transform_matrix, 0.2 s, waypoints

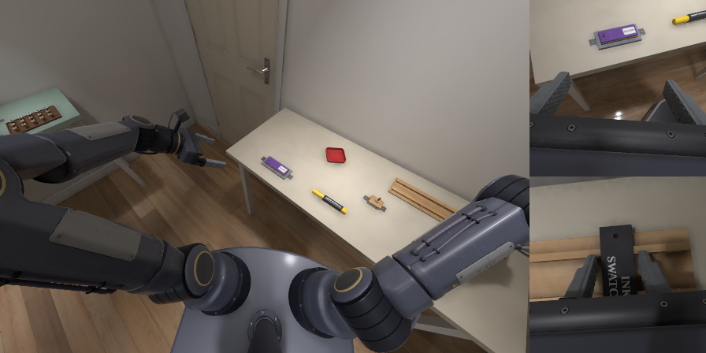R 376 -768 29, 50 -33 -80, -55 -84 0, 47. L 420 235 234, 43 -61 -67, -81 -58 1, 110. Base. Camera 43 9 683, 56 8 -83, 15 -99 0
right matrix: 0.671 -0.549 0.498 0.376 -0.442 -0.836 -0.326 -0.768 0.595 -0.002 -0.804 0.029; gripper: 0.047
left matrix: 0.397 -0.812 0.427 0.420 -0.540 -0.583 -0.607 0.235 0.742 0.010 -0.670 0.234; gripper: 0.110
base: 0.000 0.000 0.000

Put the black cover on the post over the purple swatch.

right matrix: 0.671 -0.549 0.499 0.377 -0.442 -0.836 -0.326 -0.767 0.595 -0.002 -0.803 0.030; gripper: 0.036
left matrix: 0.396 -0.812 0.428 0.420 -0.539 -0.583 -0.608 0.235 0.743 0.010 -0.669 0.233
